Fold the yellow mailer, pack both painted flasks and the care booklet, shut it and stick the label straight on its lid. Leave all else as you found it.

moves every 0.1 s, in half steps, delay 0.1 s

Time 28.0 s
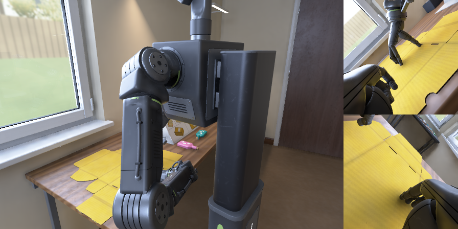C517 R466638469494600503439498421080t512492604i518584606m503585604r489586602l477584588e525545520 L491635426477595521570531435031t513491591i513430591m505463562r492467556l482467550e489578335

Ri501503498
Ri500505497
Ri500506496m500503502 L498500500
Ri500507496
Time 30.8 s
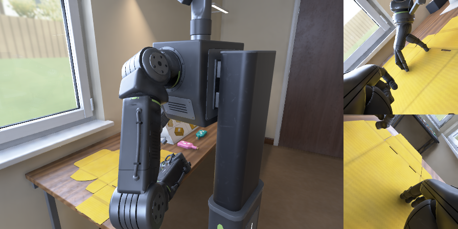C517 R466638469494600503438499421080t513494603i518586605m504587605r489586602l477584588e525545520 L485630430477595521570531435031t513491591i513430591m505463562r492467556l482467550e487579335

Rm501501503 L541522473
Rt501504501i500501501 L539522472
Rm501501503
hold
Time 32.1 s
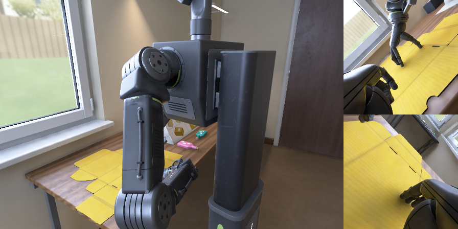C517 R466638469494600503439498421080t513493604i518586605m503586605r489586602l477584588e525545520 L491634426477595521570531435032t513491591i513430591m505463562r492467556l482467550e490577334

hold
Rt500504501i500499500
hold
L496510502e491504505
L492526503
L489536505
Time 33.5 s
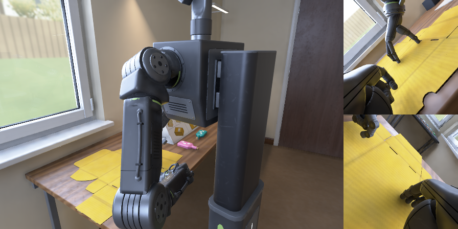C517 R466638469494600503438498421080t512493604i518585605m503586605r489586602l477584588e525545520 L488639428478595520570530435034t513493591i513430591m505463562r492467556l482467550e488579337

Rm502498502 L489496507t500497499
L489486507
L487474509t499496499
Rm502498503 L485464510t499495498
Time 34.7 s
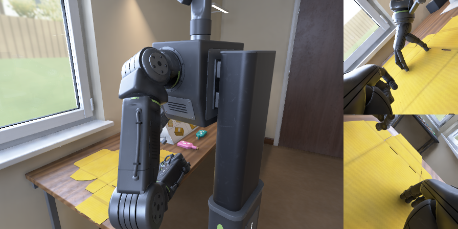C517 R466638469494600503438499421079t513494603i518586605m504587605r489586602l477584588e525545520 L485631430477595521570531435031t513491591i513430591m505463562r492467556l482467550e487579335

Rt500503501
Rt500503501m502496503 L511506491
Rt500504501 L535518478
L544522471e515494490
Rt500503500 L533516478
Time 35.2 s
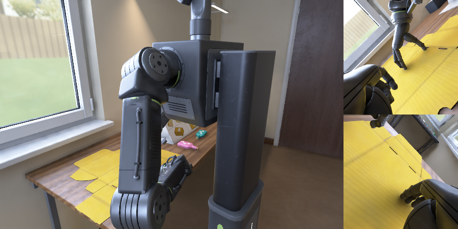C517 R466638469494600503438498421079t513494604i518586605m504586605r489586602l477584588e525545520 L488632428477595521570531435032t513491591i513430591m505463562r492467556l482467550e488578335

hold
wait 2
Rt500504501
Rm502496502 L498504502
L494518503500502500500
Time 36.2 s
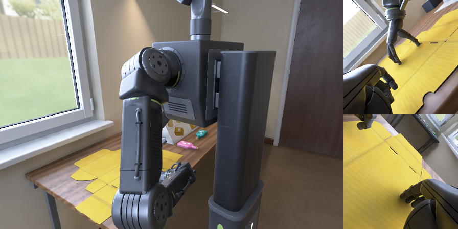C517 R466638469494600503438499421079t513494603i518586605m503586605r489586602l477584588e525545520 L490638426477595521569531435032t513491591i513430591m505463562r492467556l482467550e488579335

Rt499503501m502496503 L485508510
L481504512
L478504514
Rm502496503
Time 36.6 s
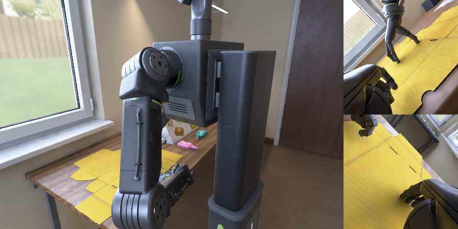C517 R466638469494600503438499421079t513494604i518586605m503586605r489586602l477584588e525545520 L488639427478595521569531435032t512491591i513430591m505463562r492467556l482467550e488579336

hold
L487500507
L487492507t500497500
Rt500503500 L487480509
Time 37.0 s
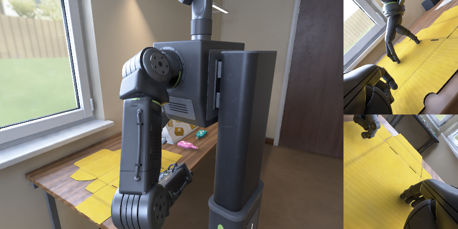C517 R466638469494600503438499421079t512494604i517586605m503586605r489586602l477584588e525545520 L487639428478595520569530435034t513493591i513430591m505463562r492467556l482467550e487579336

L485470510t499495499
L482460512t498494498
Rm503495503 L478456514t498492497
Rt501503500 L480466514
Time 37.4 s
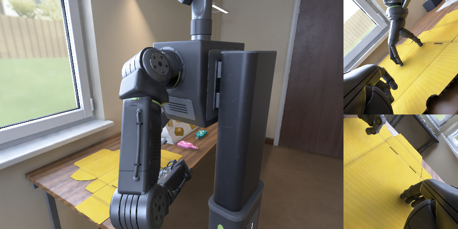C517 R466638469494600503438499421079t512495604i517586605m502586605r489586602l477584588e525545520 L486634428478595521569530434036t513495593i513430591m505463562r492467556l482467550e487578335

Rm504495503 Lt498491496
Lt500500499
Lt501503501
Lt501504501
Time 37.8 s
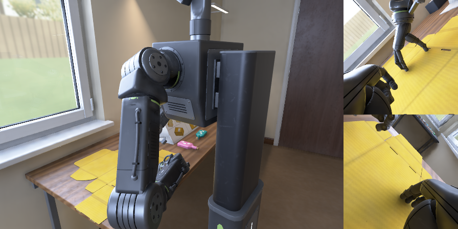C517 R465638469494600503438498421079t513495603i518586605m504587605r489586602l477584588e525545520 L484631430478595521569531435028t512487590i513430591m505463562r492467556l482467550e486579335

Rm503494503
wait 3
Rm502494503
Rt499503501
hold
hold
L504502498
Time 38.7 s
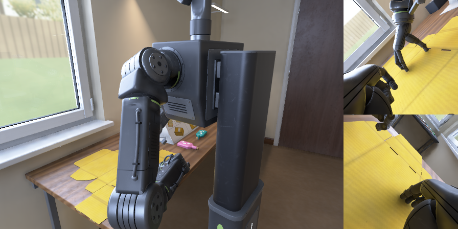C517 R465638469494600503438498421079t513494604i518586605m503586605r489586602l477584588e525545520 L484631430477595521569531435031t513491591i513430591m505463562r492467556l482467550e486579335

Rm503494502 L524512485
L544520471e515494490
L541520473
L524512483
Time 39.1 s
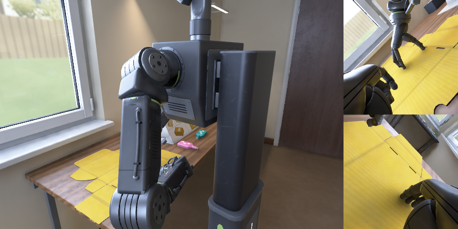C517 R465638469494600503438499421079t513494604i518586605m503586605r489586602l477584588e525545520 L489633427477595521569531435031t513491591i513430591m505463562r492467556l482467550e488578334

hold
hold
hold
Rm503494503 L492518503
L487536507500502500500
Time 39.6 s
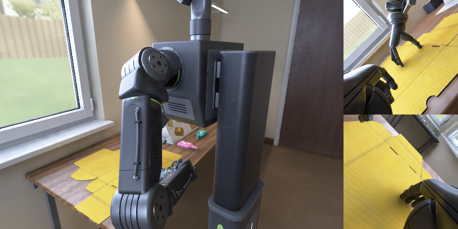C517 R465638469494600503438499421079t513494604i518586605m503586605r489586602l477584588e525545520 L491634426477595521569531435031t513491591i513430591m505463562r492467556l482467550e489578334

Rt499503500 L485540506
L487534507
L489520507
L487510507
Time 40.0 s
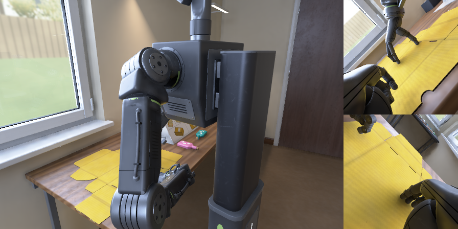C517 R465638469494600503438499421079t513495604i518586605m503586605r489586602l477584588e525545520 L489639427477595521569531434031t512490591i513430591m505463562r492467556l482467550e488579336

L483508508
L481508510
L483508508t500501500
hold
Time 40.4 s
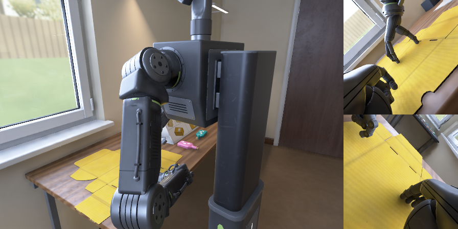C517 R465638469494600503438499421079t513495604i518586605m503586605r489586602l477584588e525545520 L488639428478595521569530434032t513491591i513430591m505463562r492467556l482467550e487579336

hold
Lt500499500
hold
Rm503493503
Lt500498500
hold
Rm504493503
hold
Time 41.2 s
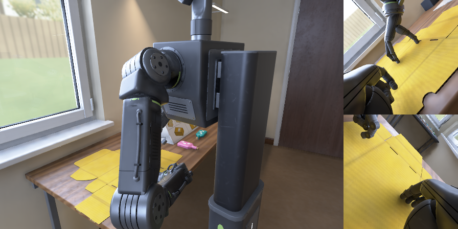C517 R466638469494600503438498422079t512494603i518586605m503586605r489586602l477584588e525546520 L487639428479596520569529434032t513492591i513430591m505463562r492467556l482467550e487579336

Lt499498499
L489508505t499497499
Rm504492503 L489508507
L487504507
Rt500503500 L487500507
L487494507
L487490507
Rt501502501 L489488507t498496499
Lt498495498
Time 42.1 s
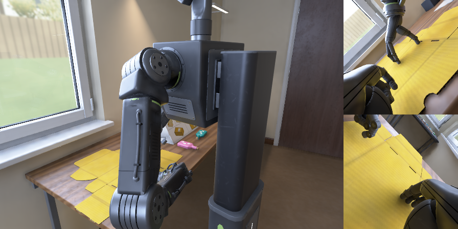C517 R465638469494600503438498422079t513495603i518586605m503586605r489586602l477584588e525546520 L487638428478595521569530434034t514493592i513430591m505463562r492467556l482467550e487579336

Rm504492503 Lt498494498
Lt497494498
Rt501503500 Lt497493497
hold
L489498507t497493497
L487488509t497493497
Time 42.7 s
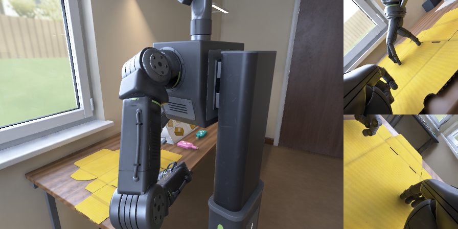C517 R465638469494600503438498421078t513495604i518586605m503586605r489586602l477584588e525545520 L487637428478595521569530434033t513492592i513430591m505463562r492467556l482467550e487579336

L483476510t497493496
Rt501503501 L478464514
Rm505492502 L476458515t499493496
L485468510t502503501
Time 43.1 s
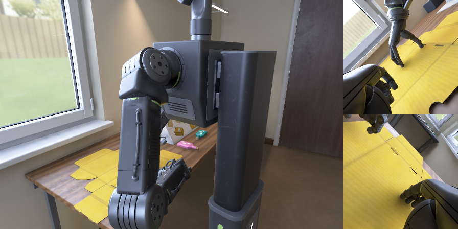C517 R465638469494600503438498422078t513495604i518586605m503586605r489586602l477584588e525545520 L485633429478595521569531434026t510485589i513430591m505463562r492467556l482467550e486579335

Lt502506502
Rt499502500
Lt501503501
hold
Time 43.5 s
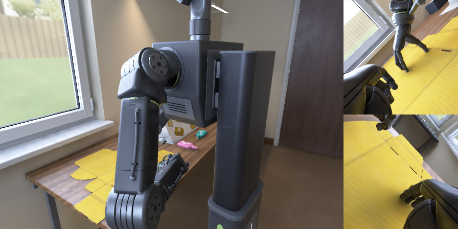C517 R465638469494600503438499422078t514495604i518586605m504586605r489586602l477584588e525545520 L483630430478595521569531434031t513490591i513430591m505463562r492467556l482467550e486578335

Rt499502500
hold
Rt498502500
Rt498503500
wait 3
Rm503492503
Rt498503501
hold
Rt498503501
hold
Rt497503500
L509508493
Rt497502500 L522522482500502500500
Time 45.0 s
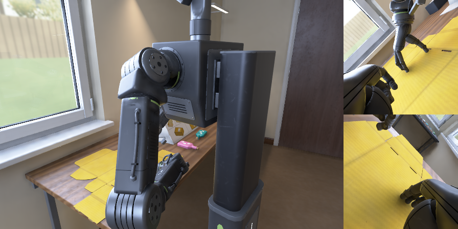C517 R465638469494600503438499422078t513495604i518586605m503586605r489586602l477584588e525545520 L483630430477595521569531434031t513491591i513430591m505463562r492467556l482467550e486578335

L527536477
L522544480e502500500
L513542489
L504536496
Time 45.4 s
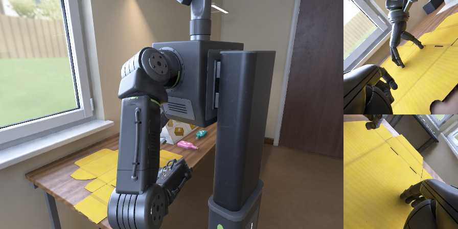C517 R465638469494600503438499422078t513495604i518586605m503586605r489586602l477584588e525545520 L487636427477595522568531434031t513491591i513430591m505463562r492467556l482467550e487578335

L496524504
L485512510
L483500510
L485492508
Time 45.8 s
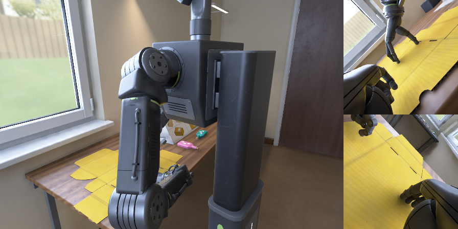C517 R465638469494600503438499422078t513496604i518586605m503586605r489586602l477584588e525545520 L487639427478595521568531434031t513491591i513430591m505463562r492467556l482467550e486579336

L489480507
L489468509
L485458510t499499499
L480452514t499498499
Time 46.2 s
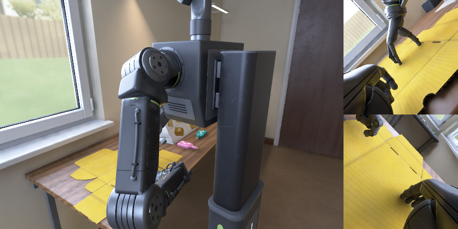C517 R465638469494600503438499422078t513496604i518586605m503586605r489586602l477584588e525546520 L486637428478595521568531434033t514493592i513430591m505463562r492467556l482467550e486579335

L480460514
L485474510t498496498
Lt498495498
Rm504492502
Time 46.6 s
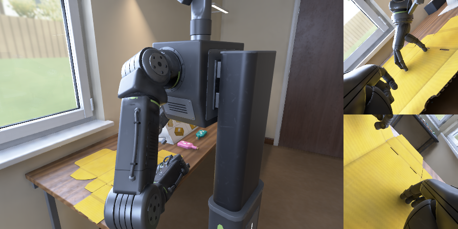C517 R465638469494600503438499422078t513496604i518586605m503586605r489586602l477584588e525546520 L484630429478595521568531434035t514494592i513430591m505463562r492467556l482467550e485578335

Lt498495498
hold
Lt498496498
Rt498502500m505492503 L491500505t498496498
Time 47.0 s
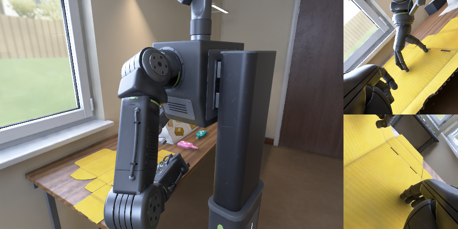C517 R465638469494600503438499422078t513495604i518586605m503586605r489586602l477584588e525546520 L484630429478595521568531434032t513491591i513430591m505463562r492467556l482467550e485578334

L487494509
L478482514
L479480512
L498496500
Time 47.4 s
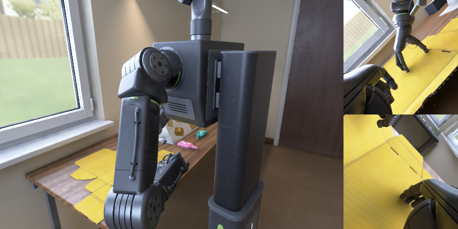C517 R465638469494600503438499422078t513496604i518586605m503586605r489586602l477584588e525546520 L483628430478595521568531434032t513491591i513430591m505463562r492467556l482467550e484578335

L516524488t498497498
L522550482500502500500
L513554489e501504506
L492534503496502498500t499500499
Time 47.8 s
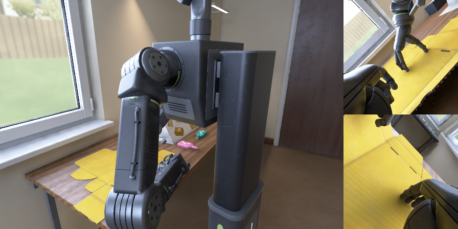C517 R465638469494600503438499422078t513496604i518586605m504586605r489586602l477584588e525545520 L485631429478595522568531434029t512488590i513430591m505463562r492467556l482467550e486578334

L470502519495500495500t499501499
L450470532495500495500t499501499
L437452543496500496500
L426448552496500496500
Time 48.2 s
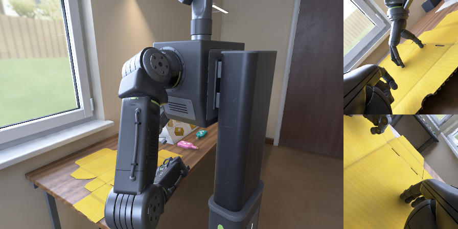C517 R465638469494600503438499422077t511496604i518586605m502586605r489586602l477584588e525546520 L483632430481596519569527432034t512493591i513430591m505463562r492467556l482467550e483579336

Rt501501500m506492502 L417458559e453516537
L410480562498500500500t499495498
Rt503500500m507493502 L408504564500500500500t500493498
Rt504500500 L406530564
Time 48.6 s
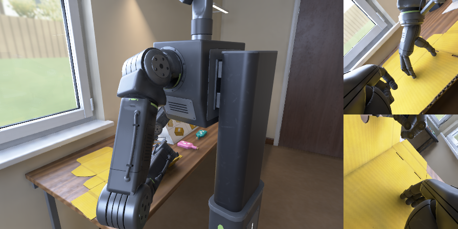C517 R465638469493600504438499422075t509497604i518586605m502584605r489586602l477584588e525546519 L472623437484597517569523432035t511494591i513430591m505463562r492467556l482467550e476581342

R493504505500500498500t505500500m508495502 L506500499500500500500t501495498e507498493
R498504504500500500500
Rt502501500m504496502
Rt499501500m501497502 L518490488502500500500t500501499
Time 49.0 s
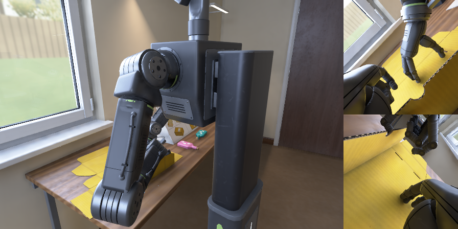C517 R464638470493600503437498422076t515496604i518585605m508583606r489586602l477584588e526545520 L469625440485598515569522431028t512487590i513430591m505463562r492467556l482467550e476581342

R504506498m500498501 Lt501502500
Rt499501500 Lt501503500
Rt498498501m500499501
Rt498497501m499500501 Lt500502500
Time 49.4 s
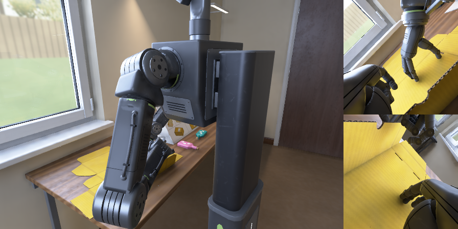C517 R464637470493600502438497422075t515496604i518585605m508583606r489586602l477584588e525545520 L471623438485597516569522432030t513489590i513430591m505463562r492467556l482467550e477581341

Rt497497500m499500500 Lt500502500
Rm498501500
hold
Rm499502500 Lt500501499
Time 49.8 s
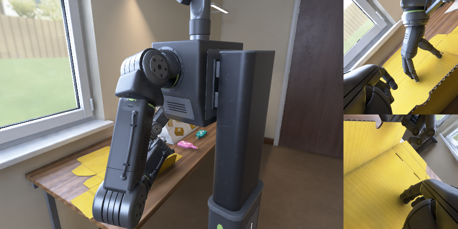C517 R465637469493600503438498422078t512494604i518585605m506583606r489586602l477584588e525545520 L471623438485597516569522432032t513491591i513430591m505463562r492467556l482467550e477581341

R498506502m499502500 L494510497500506502500
R494506503t500500499m498502499e498506496 L489520495502512504500
R489504505t500501500m498503500e501510494 L471516505502514504500
R488504503t500503500m498502500e503514494 L453506521
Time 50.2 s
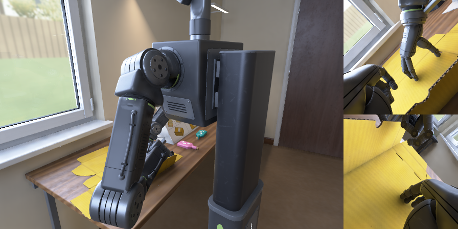C517 R464638470493600503438498422080t513493603i518585605m505585605r489586602l477584588e525546520 L470625438484597517566524428032t513491591i513430591m505463562r492467556l482467550e474579340

R492504503t500504501m497502500 L441500537
L438504547
L442514546
Rm500499500 L451520539
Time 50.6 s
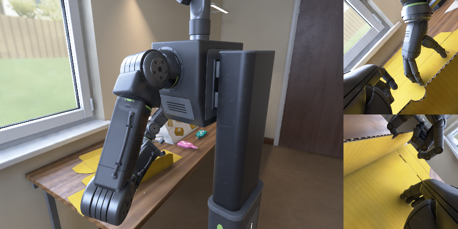C517 R462638470494600503438499422079t511495604i517585605m502588605r489586602l477584588e525547519 L460626445484597518564524427033t513492591i513430591m505463562r492467556l482467550e468581345

Rm501499501 L490508513496498496500t500499499
Rt503502500m501498501 L536492484491496491500
Rm501498501 L575494458484494484500t500499499e528500485
Rm501498501 L591510446478492479500e538502482
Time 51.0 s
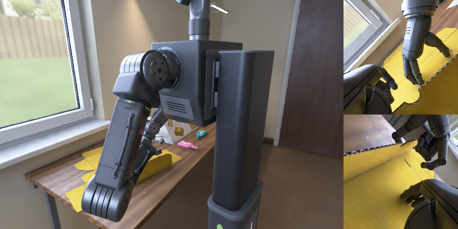C517 R462638471493600503438499422079t511495604i517586605m502587605r489586602l477584588e526547519 L462627444488598513566518427032t512491591i513430591m505463562r492467556l482467550e469582346

Rt504502501 L574516454482492482500e532502488
Rm502497501
L519506488
Rm502496500 Lt500501500
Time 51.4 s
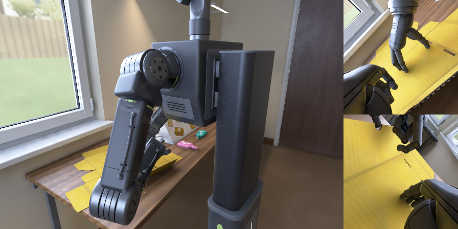C517 R462638471493600503438498422079t511495604i517586605m502587605r489586602l477584588e526547519 L471629438495600506570507429031t513490591i513430591m505463562r492467556l482467550e473582345

Rt505502500
hold
Rm502497501
hold
L502498498
Rm501496501 L504498496
hold
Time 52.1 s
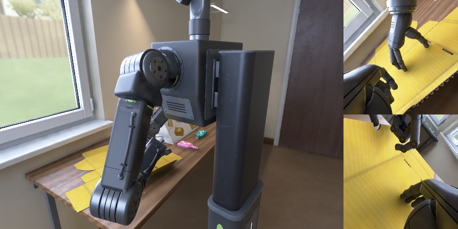C517 R462638471493600503438499422078t513495604i518586605m504586605r489586602l477584588e526547519 L472629438495600505570507429032t512491591i513430591m505463562r492467556l482467550e474582344

hold
hold
L500500500
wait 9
Rt503501500
hold
Rm501496501
Rt502502500
Rt502502501
hold
hold
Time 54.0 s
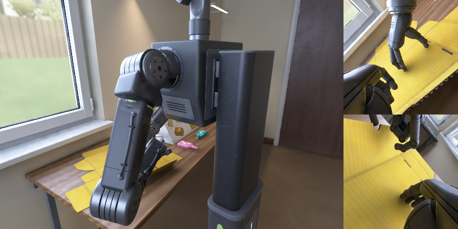C517 R462638471493600503438498422078t513495604i518586605m503586605r489586602l477584588e526547519 L472629438495600505570507429032t512491591i513430591m505463562r492467556l482467550e474582344

Rt502502500
R504508498
R504512498
R507514495500498498500 L508498497500496500500
R514516487500492498500m500496500 L519500492500492500500e543506497
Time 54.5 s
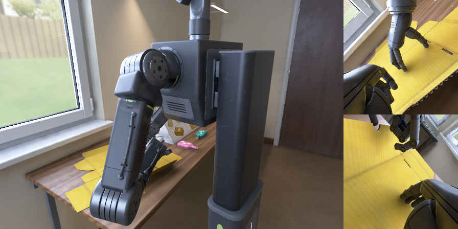C517 R462638471493600503438498422078t513495604i518586605m504586605r489586602l477584588e525547519 L472629438495600505570507429032t512491591i513430591m505463562r492467556l482467550e474582344

R518514482500486498500 L529500489500486500500e571508492
R525514477500482500500 L536500486500484500500e590506490
R527514473500482500500m503498501 L538498486500482502500e593502493
R528514471498482498500 L538500486500484502500e595496495
